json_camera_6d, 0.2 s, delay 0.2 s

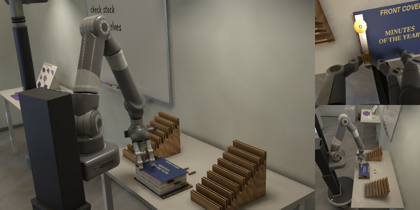R -84 260 1794, 8 97 22, 37 18 -91, 16, tips 0 -24 175, 30 95 176, 0 15 176, -30 101 174. Base. Camera 861, -6 -96 -28
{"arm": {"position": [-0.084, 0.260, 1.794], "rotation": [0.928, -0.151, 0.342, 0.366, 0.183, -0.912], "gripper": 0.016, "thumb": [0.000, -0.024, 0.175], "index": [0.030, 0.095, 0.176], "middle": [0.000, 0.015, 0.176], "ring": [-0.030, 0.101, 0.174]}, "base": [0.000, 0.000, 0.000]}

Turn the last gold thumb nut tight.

{"arm": {"position": [-0.077, 0.257, 1.796], "rotation": [0.985, -0.103, 0.139, 0.158, 0.215, -0.964], "gripper": 0.001, "thumb": [0.000, -0.012, 0.171], "index": [0.030, 0.094, 0.176], "middle": [0.000, 0.000, 0.170], "ring": [-0.030, 0.100, 0.174]}, "base": [0.000, 0.000, 0.000]}
